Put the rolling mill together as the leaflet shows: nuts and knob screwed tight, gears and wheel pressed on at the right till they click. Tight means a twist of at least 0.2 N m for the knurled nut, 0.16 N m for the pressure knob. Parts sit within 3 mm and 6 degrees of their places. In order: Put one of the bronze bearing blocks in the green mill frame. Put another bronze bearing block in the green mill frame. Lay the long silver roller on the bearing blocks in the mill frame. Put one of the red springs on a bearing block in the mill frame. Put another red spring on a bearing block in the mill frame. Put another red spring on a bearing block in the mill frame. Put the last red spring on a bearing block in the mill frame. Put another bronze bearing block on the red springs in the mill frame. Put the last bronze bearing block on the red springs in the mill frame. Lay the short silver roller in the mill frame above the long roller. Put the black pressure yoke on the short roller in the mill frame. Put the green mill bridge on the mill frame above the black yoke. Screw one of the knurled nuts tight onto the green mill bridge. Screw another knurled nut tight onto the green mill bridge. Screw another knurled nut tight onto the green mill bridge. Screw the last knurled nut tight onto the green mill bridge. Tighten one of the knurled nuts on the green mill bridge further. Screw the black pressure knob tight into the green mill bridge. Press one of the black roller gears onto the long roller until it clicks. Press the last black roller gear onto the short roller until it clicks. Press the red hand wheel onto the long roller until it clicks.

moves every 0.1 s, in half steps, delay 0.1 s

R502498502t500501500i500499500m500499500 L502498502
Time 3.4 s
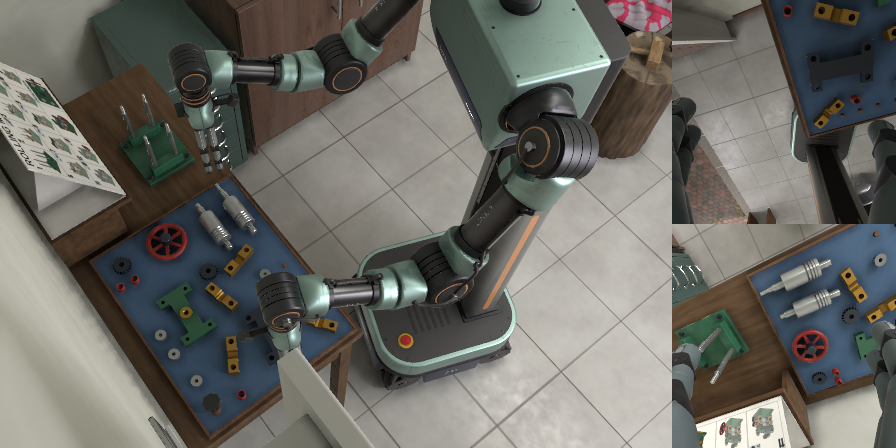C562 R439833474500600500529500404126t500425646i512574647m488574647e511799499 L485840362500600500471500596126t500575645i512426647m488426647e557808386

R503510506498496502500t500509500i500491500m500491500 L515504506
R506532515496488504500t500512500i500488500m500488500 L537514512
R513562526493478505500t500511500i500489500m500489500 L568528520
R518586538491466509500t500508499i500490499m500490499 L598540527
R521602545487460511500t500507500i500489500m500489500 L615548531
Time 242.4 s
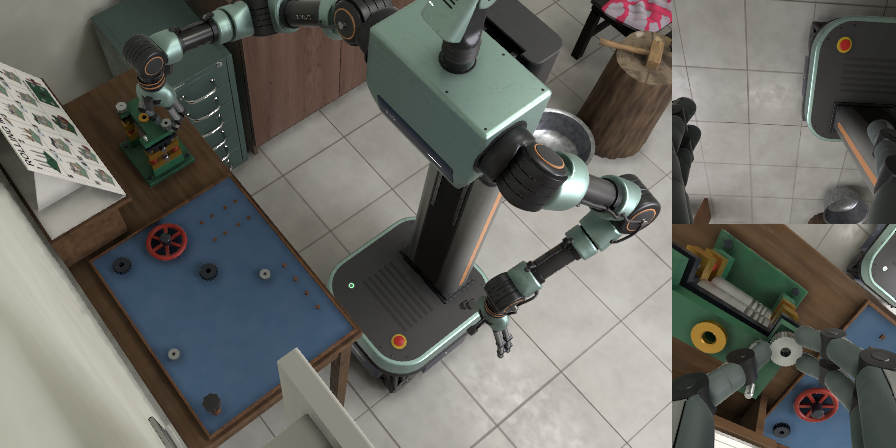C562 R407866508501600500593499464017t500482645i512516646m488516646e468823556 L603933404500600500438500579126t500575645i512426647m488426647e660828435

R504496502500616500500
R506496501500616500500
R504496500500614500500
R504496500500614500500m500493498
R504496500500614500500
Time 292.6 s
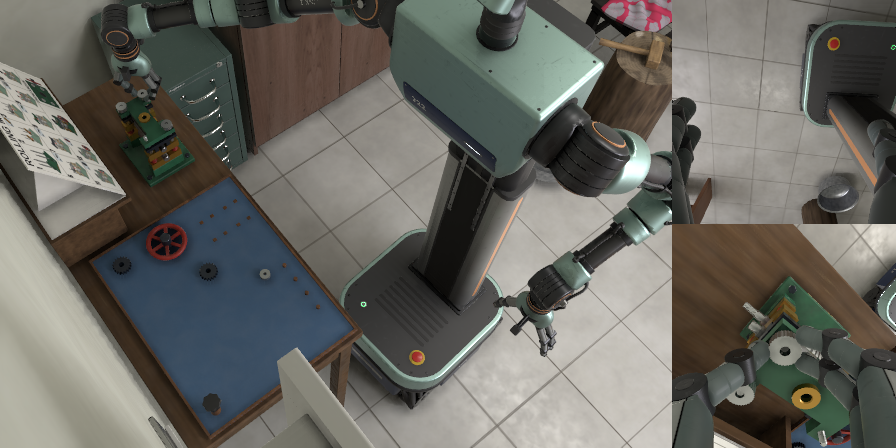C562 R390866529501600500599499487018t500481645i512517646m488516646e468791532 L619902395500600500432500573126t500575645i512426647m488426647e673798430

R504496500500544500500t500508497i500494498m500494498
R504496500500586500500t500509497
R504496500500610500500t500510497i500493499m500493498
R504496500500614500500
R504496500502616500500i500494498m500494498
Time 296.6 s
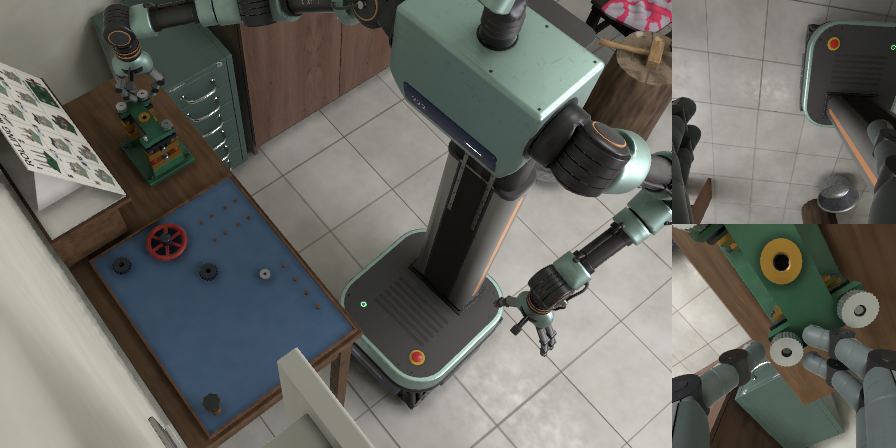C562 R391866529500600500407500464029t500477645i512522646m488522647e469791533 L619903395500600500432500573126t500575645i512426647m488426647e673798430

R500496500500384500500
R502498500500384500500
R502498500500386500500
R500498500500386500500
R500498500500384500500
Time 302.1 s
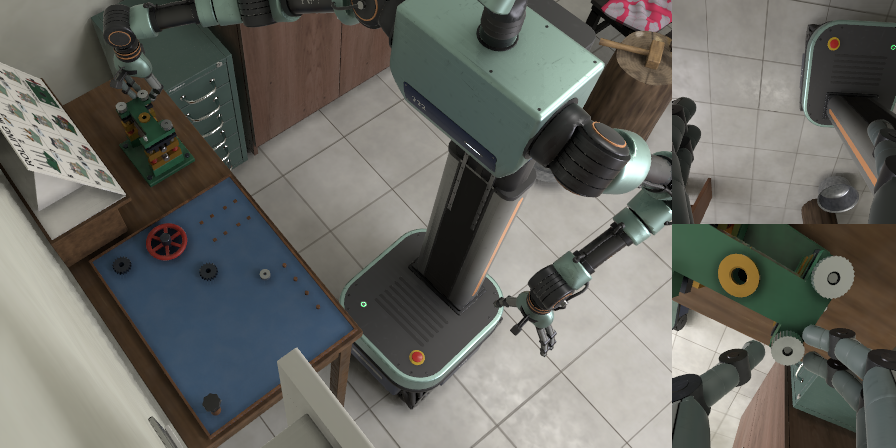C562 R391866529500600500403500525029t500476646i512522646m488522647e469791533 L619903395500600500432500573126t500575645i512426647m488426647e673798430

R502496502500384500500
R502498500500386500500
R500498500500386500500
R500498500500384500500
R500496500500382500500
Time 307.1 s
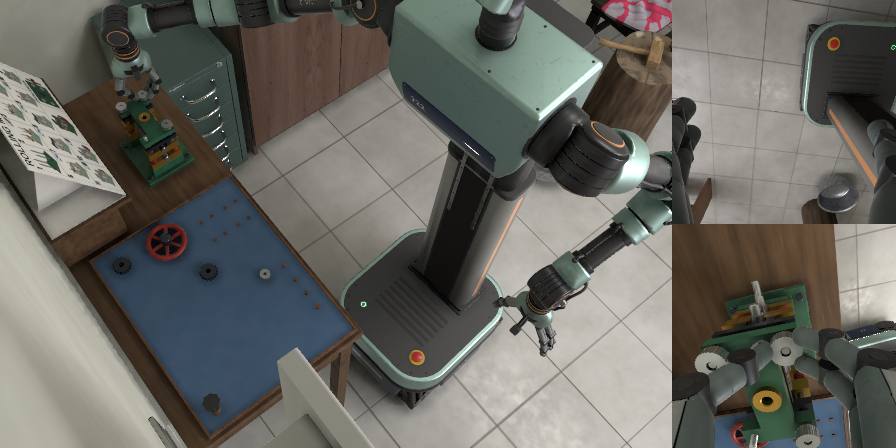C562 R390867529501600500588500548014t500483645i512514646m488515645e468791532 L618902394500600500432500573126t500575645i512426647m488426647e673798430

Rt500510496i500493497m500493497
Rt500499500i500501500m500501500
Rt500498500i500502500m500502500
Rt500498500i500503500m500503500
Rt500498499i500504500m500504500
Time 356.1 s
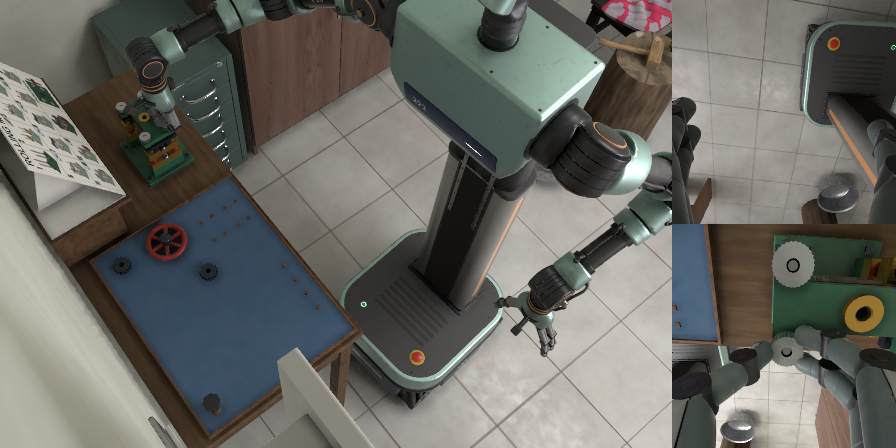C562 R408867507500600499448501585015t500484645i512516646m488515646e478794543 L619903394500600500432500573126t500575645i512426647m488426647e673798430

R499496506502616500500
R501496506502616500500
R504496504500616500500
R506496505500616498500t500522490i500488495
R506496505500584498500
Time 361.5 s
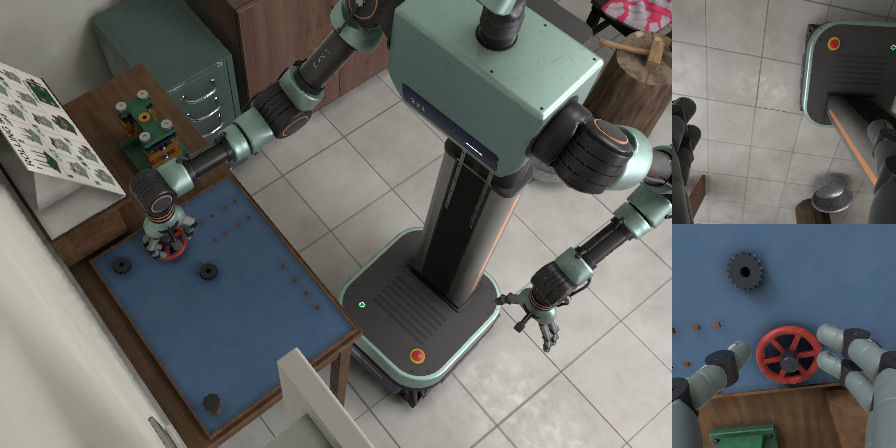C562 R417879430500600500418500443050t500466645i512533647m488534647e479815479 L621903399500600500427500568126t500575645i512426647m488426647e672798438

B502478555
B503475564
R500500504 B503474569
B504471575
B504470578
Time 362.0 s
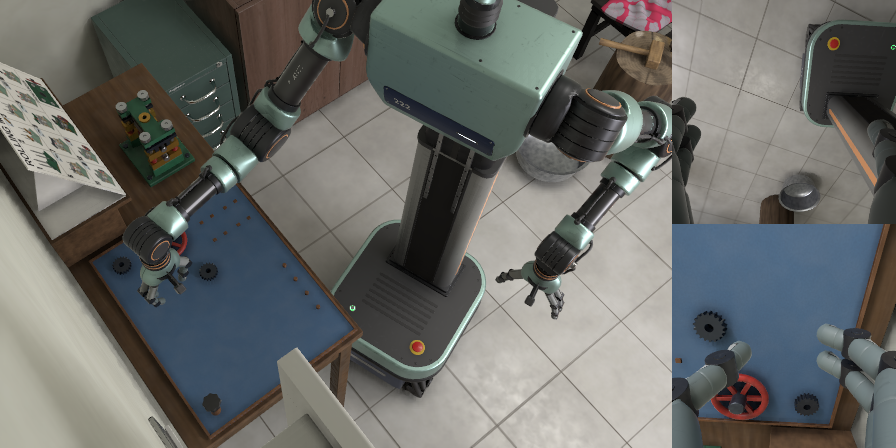C562 R420880400500600500434500425050t500466645i512533647m488534647e468815462 L625903419500600500413500549126t500575645i512426647m488426647e666798469

B504470579
B504470579
B504471575
B504471574
B503474568
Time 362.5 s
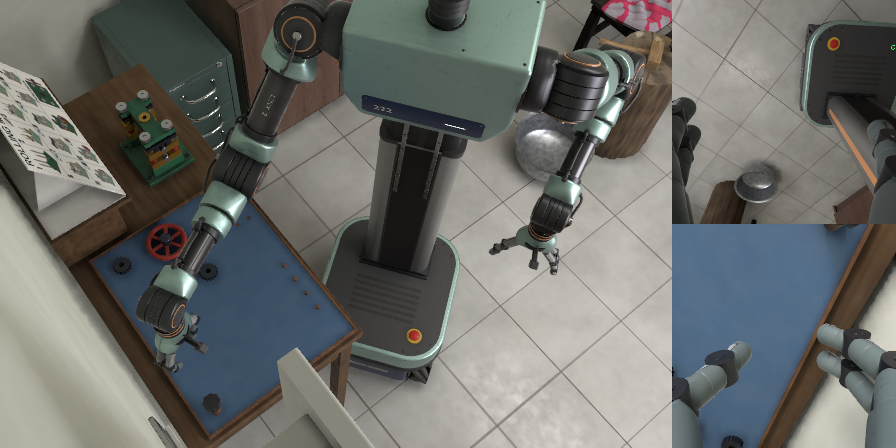C562 R431880369500600500455500411050t500466645i512533647m488534647e462815444 L624903440500600500403500525126t500575645i512426647m488426647e652798496

B503478558
B502480552
B502484541
B501489529
B501494518
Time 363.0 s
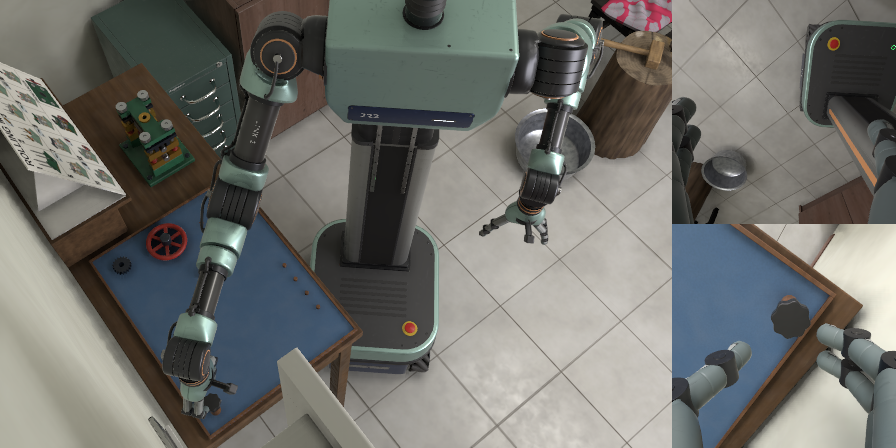C562 R444880348500600500473501404050t500466645i512533647m488534647e460815426 L620903455500600500400500505126t500575645i512426647m488426647e635798517

hold
hold
hold
hold
hold
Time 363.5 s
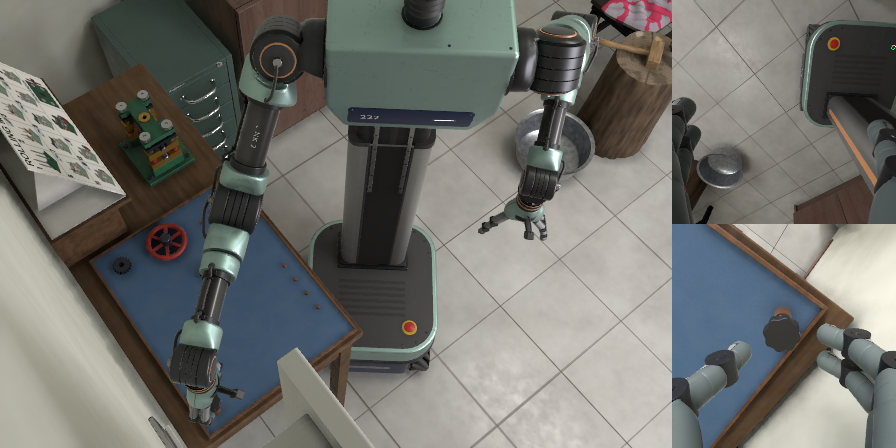C562 R446880345500600500475500403050t500466645i512533647m488534647e460815423 L620903456500600500400500503126t500575645i512426647m488426647e633798520

R498502504
R495514507
R493528509
R495538507498502500500
R500540504
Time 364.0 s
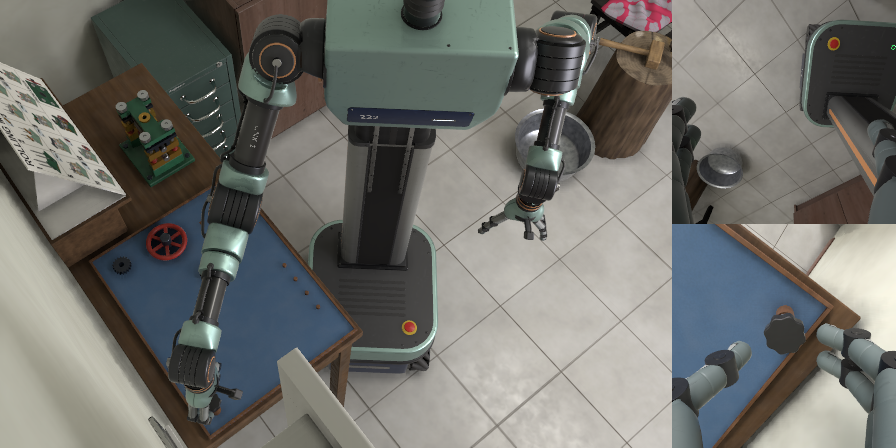C562 R444885347500600500475500403050t500466645i512533647m488534647e460815424 L620903456500600500400500503126t500575645i512426647m488426647e633798520

R502534504
R500524502
hold
hold
R500498502
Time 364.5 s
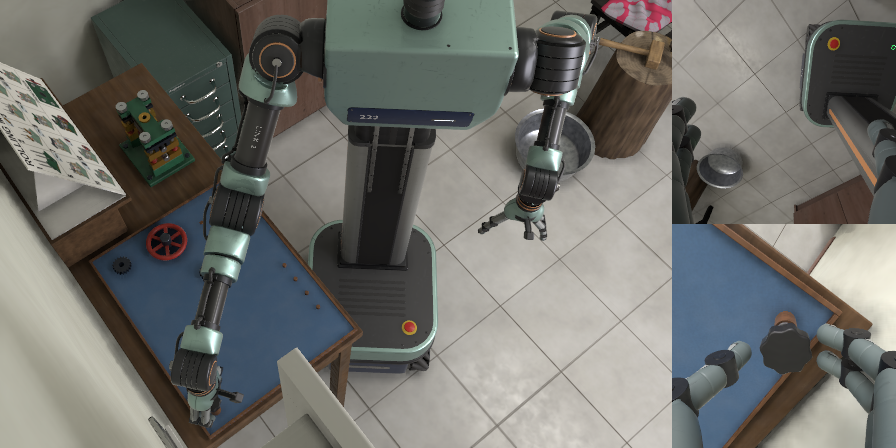C562 R445891347500600500475500403050t500466645i512533647m488534647e461815423 L620903456500600500400500503126t500575645i512426647m488426647e633798520

Rt500504500i500495500m500495500
Rt500512500i500488500m500488500
Rt500512500i500487500m500488500
Rt500503499i500497499m500497499
Rt500511496i500491497m500491497
Rt500518493i500486495m500487495
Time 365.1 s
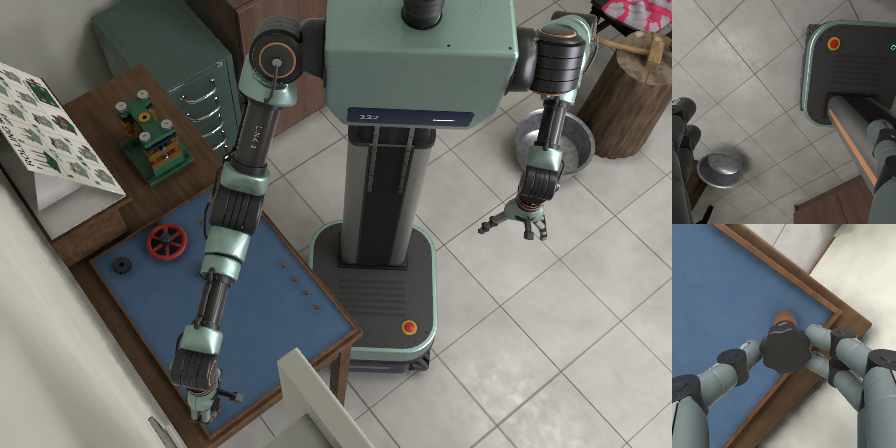C562 R444891347500600500475500403033t500474645i512524647m488524647e461815423 L620903456500600500400500503126t500575645i512426647m488426647e633798520

Rt500524491i500482494m500482494
Rt500524491i500481494m500481494
hold
Rt500522491
Rt500521491
R502494502t500520492i500483494m500482494
R500482502
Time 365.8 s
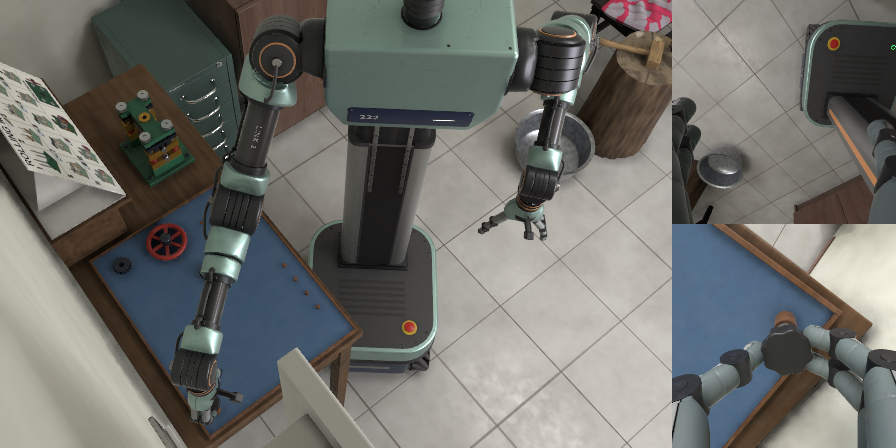C562 R445891347500600500475500403027t500478644i512522646m488523646e461815423 L620903456500600500400500503126t500575645i512426647m488426647e633798520

R500468502
R500454502t500519493i500484495m500483495
R500444504500496500500
R496430514500482500500
R493420525500464500500
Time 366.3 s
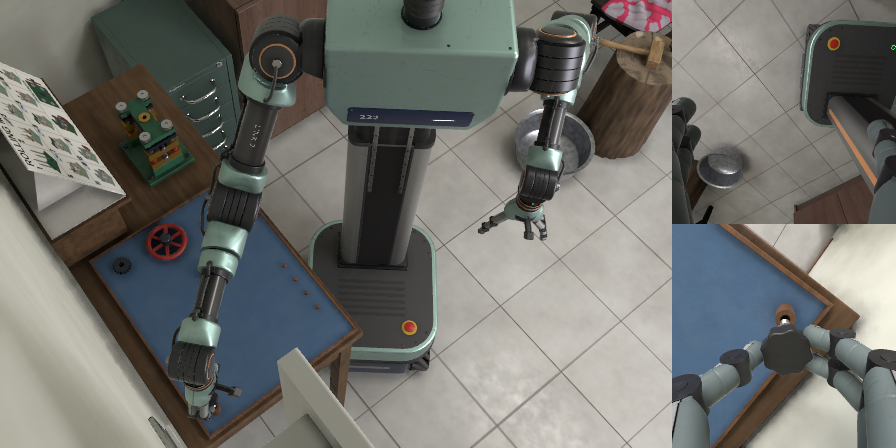C562 R444878348500600499480499402028t500478645i512522646m488523646e458816426 L620903456500600500400500503126t500575645i512426647m488426647e633798520

R489426545502438500500t500518493m500484495
R487438561502416500500i500485495
R490452567500404500500
R494462568500398500500
R499468566502396500500
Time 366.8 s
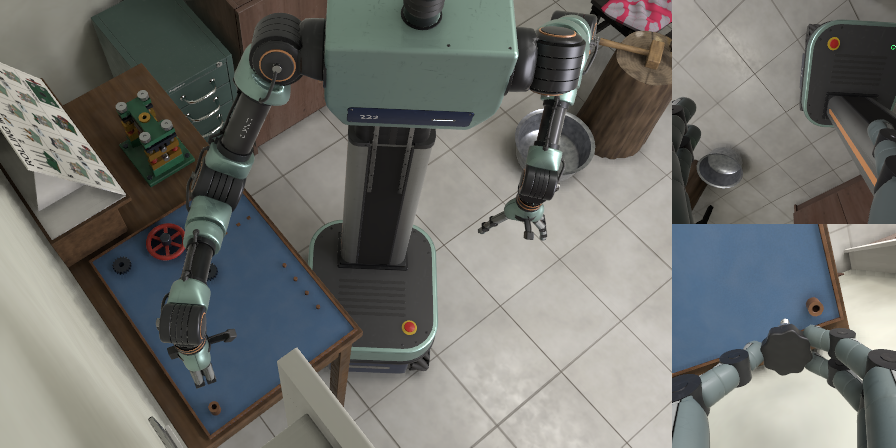C562 R442864361500600499544499410028t500478645i512522646m488523646e450818437 L620903456500600500400500503126t500575645i512426647m488426647e633798520

R503472565502398500500
R507474563502400500500
R511474564502398500500
R513474562502400500500
R515474560502398500500
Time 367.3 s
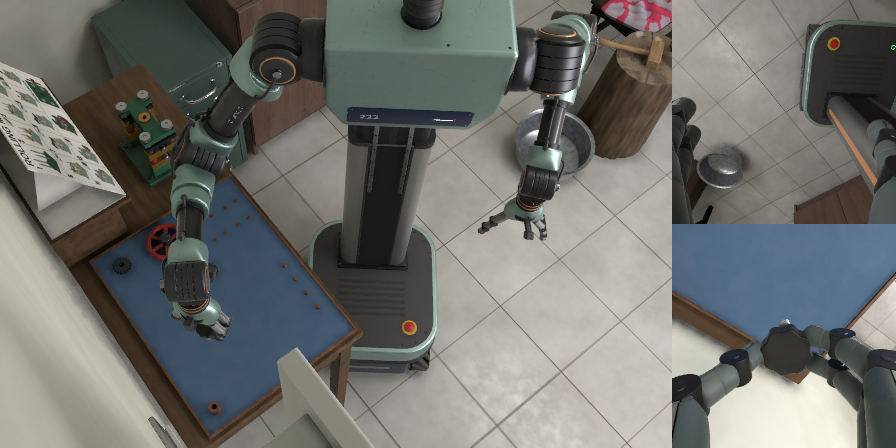C562 R443857378499600500599501484028t500478645i512522646m488523646e439817453 L620903456500600500400500503126t500575645i512426647m488426647e633798520

R520476559502398500500
R524476559502396500500
R527474559502398500500
R530474558504398498500
R532476556504400498500
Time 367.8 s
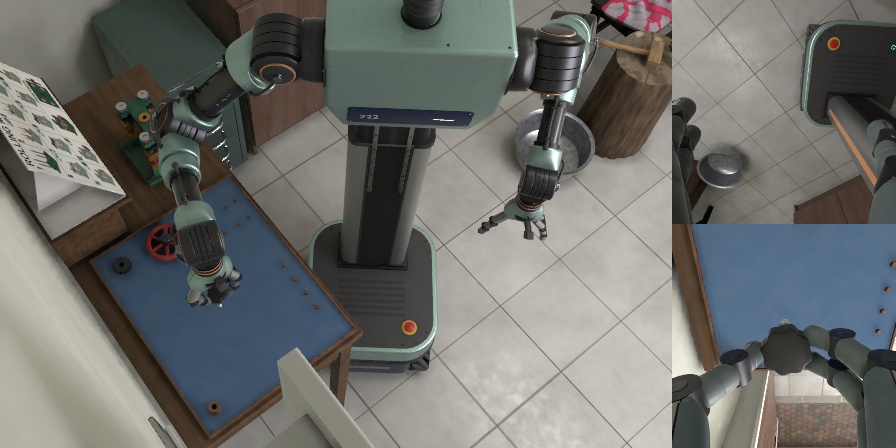C562 R450850395499600500565501576028t500478645i512522646m488523646e427809468 L620903456500600500400500503126t500575645i512426647m488426647e633798520

R536476554502398500500
R541478551502402500500
R543484547502408498500
R536498536502426498500
R524510523502454500500
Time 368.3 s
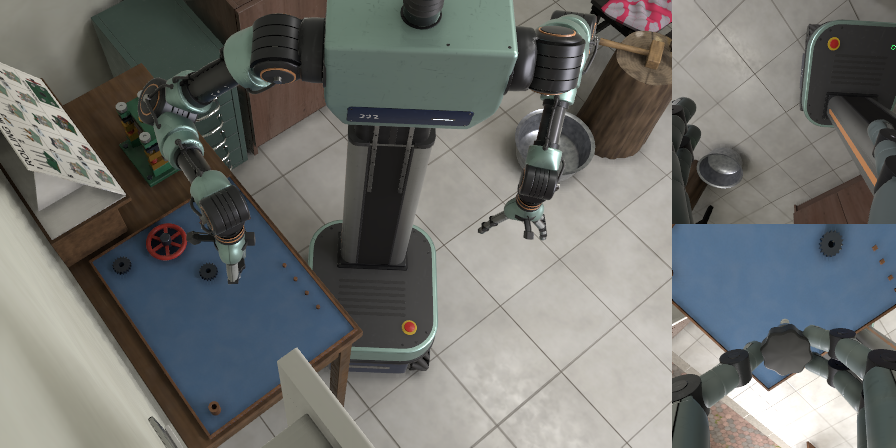C562 R460846408499600500485500599028t500478645i512522646m488523646e425806476 L620903456500600500400500503126t500575645i512426647m488426647e633798520

R513510510502478500500
hold
R500498500
R500498500500500500500
hold
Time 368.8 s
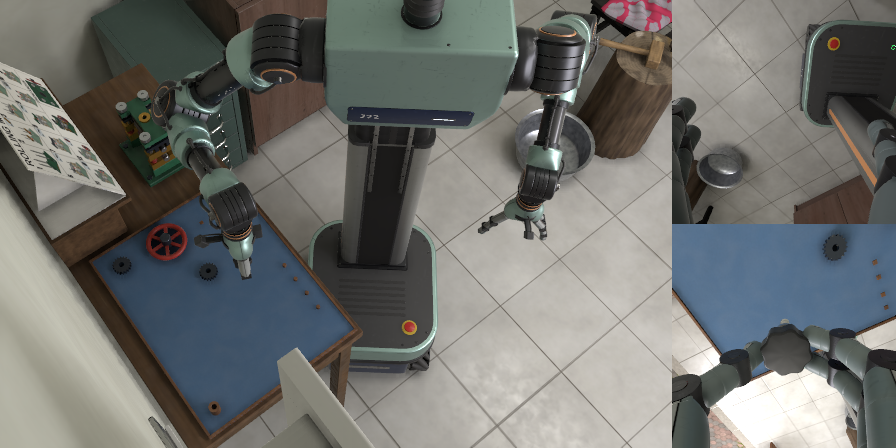C562 R461847409498600501475499597028t500478645i512522646m488523646e429810477 L620903456500600500400500503126t500575645i512426647m488426647e633798520

B496495493
B490486481
B482475467
B475467455
B468459444
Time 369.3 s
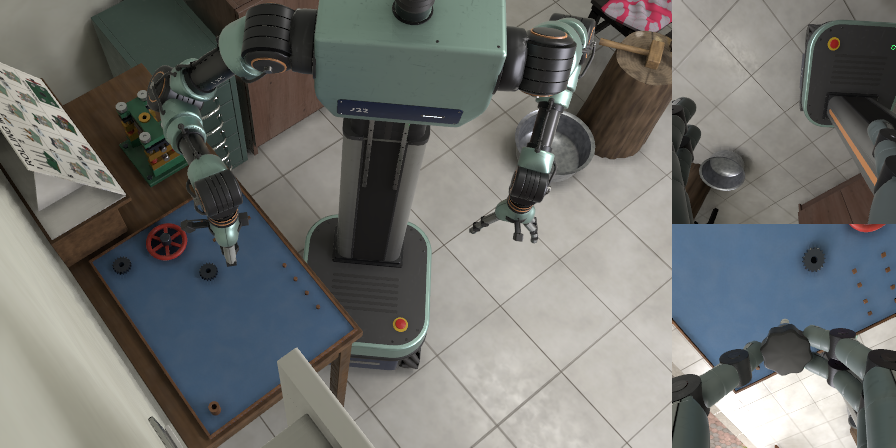C562 R448847422498600502484498599028t500478645i512522646m488523646e420809494 L609903456500600501401500512126t500575645i512426647m488426647e627798519

B463453436
B460450431
B458449428
B459450429
B462453433
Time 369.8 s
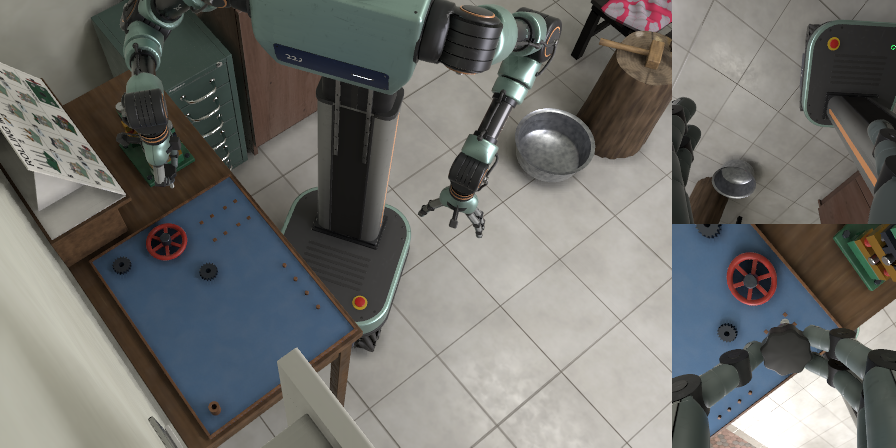C562 R411847473499600501509499600028t500478645i512522646m488523646e404810548 L576902465500600500407500536126t500575645i512426647m488426647e610798520

B465457438
B471464449
B478470459
B486480473
B493490486
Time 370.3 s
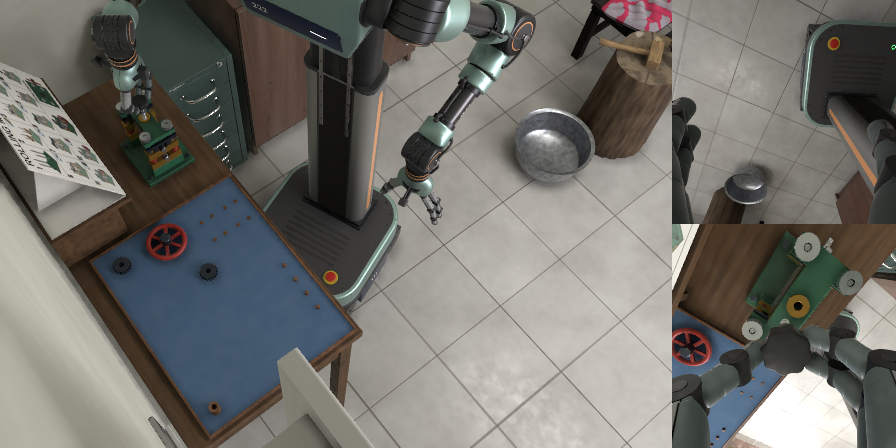C562 R395847511499600501526499597028t500478645i512522646m488523646e400810583 L556902475500600500414500552126t500575645i512426647m488426647e599798523

hold
Rt500517494i500486496m500484494
hold
hold
hold
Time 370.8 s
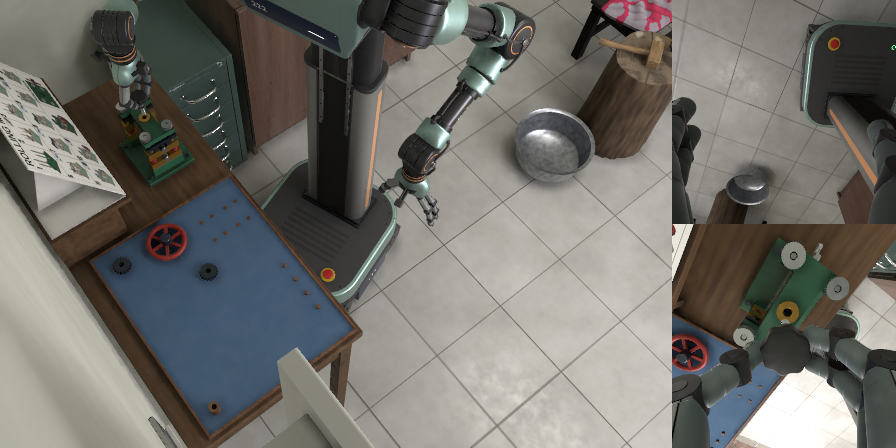C562 R394847512499600502527499596028t500477645i512522646m488522646e400810588 L555903474500600500415500553126t500575645i512426647m488426647e598798523

hold
hold
hold
R500510500500498500500
R496520504498494500500
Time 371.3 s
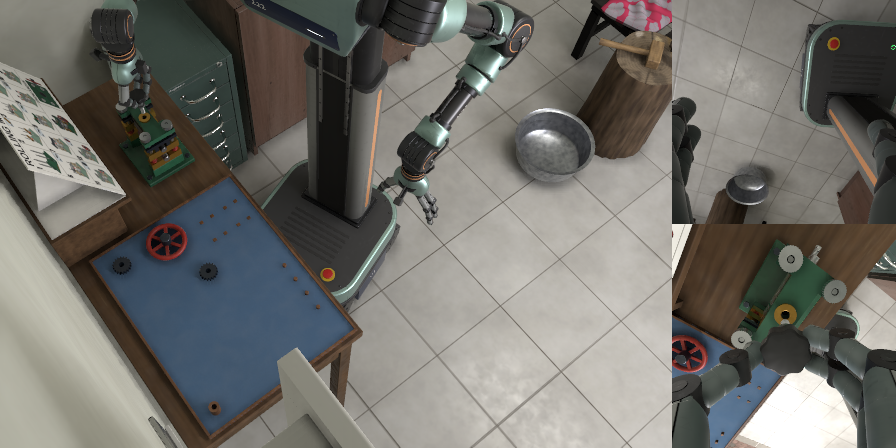C562 R394848513499600502526499596028t500477645i512522646m488522646e401810588 L555903475500600500415500553126t500575645i512426647m488426647e598798523

R496522504
R500522502
R502524500
R502524498500502502500
R500520498500516502500
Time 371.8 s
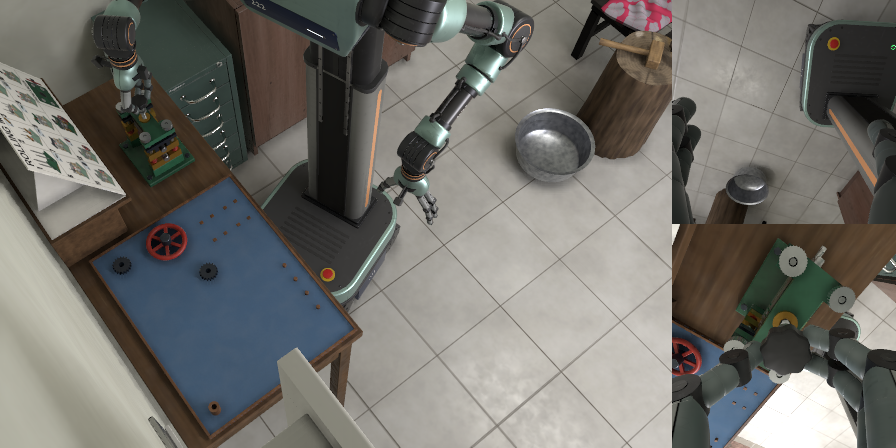C562 R393854513499600501525500597028t500477645i512522646m488522646e404811590 L555903475500600500415500553126t500575645i512426647m488426647e598798523

R500512500500534500500
R500508500500560500500
R500508500500582500500
R500506500500602500500
R498504502500610500500
